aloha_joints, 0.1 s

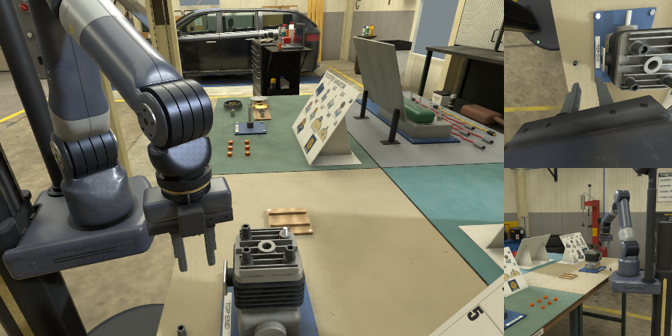R joints 61 25 93 0 62 30, 254 -358 179, 0 0 -100, 100 -2 0, 30. Torso joints 540. Base. Camera 243 -713 505, 25 86 -46, 96 -29 -3
[1.073, 0.432, 1.631, 0.000, 1.080, 0.518, 0.28, 0.540, 0.000, 0.000, 0.000]

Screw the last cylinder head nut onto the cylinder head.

[1.107, 0.448, 1.705, -0.001, 0.990, 0.102, 0.28, 0.540, 0.000, 0.000, 0.000]
